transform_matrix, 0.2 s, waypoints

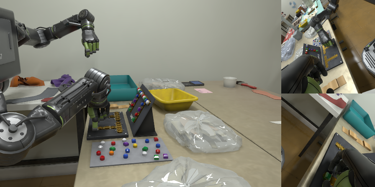R 379 -27 773, 0 0 -100, -2 100 0, 12, tips 17 28 106, 17 66 107, 7 43 73, -10 41 64, -21 39 58. L 342 338 998, 0 0 -100, -17 99 0, 17, tips 17 -25 106, 17 -70 108, 6 -44 74, -10 -40 66, -21 -39 59. Base. Camera 420 -847 1098, 15 96 -23, 99 -15 0
right matrix: -1.000 -0.023 -0.002 0.379 -0.023 1.000 0.001 -0.027 0.002 0.001 -1.000 0.773; gripper: 0.012; thumb: 0.017 0.028 0.106; index: 0.017 0.066 0.107; middle: 0.007 0.043 0.073; ring: -0.010 0.041 0.064; little: -0.021 0.039 0.058
left matrix: -0.986 -0.166 -0.003 0.342 -0.166 0.986 0.004 0.338 0.002 0.005 -1.000 0.998; gripper: 0.017; thumb: 0.017 -0.025 0.106; index: 0.017 -0.070 0.108; middle: 0.006 -0.044 0.074; ring: -0.010 -0.040 0.066; little: -0.021 -0.039 0.059
base: 0.000 0.000 0.000

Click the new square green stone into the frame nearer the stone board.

right matrix: -1.000 -0.023 -0.002 0.379 -0.023 1.000 0.002 -0.027 0.001 0.002 -1.000 0.781; gripper: 0.011; index: 0.017 0.065 0.108; middle: 0.007 0.043 0.074; ring: -0.010 0.040 0.065; little: -0.022 0.040 0.059
left matrix: -0.986 -0.166 -0.002 0.342 -0.166 0.986 0.005 0.338 0.001 0.005 -1.000 0.997; middle: 0.006 -0.043 0.074
